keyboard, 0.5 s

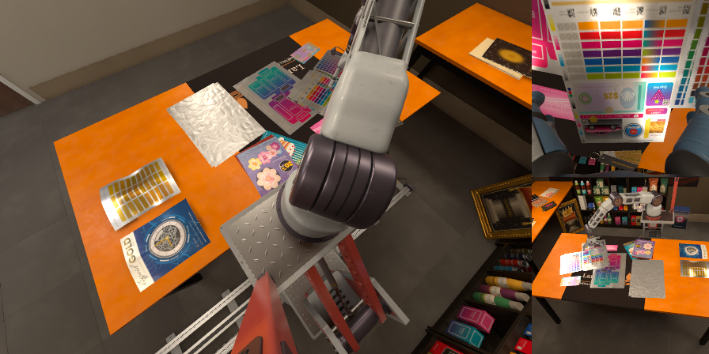R 365 625 783, 0 100 0, 56 0 83, 126, tips 19 -101 127, 18 101 129, -18 101 130, -18 -103 129. Base. Camera 725, 0 92 40, 100 0 0

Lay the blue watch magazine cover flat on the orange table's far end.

> d5 f81 s1 e1
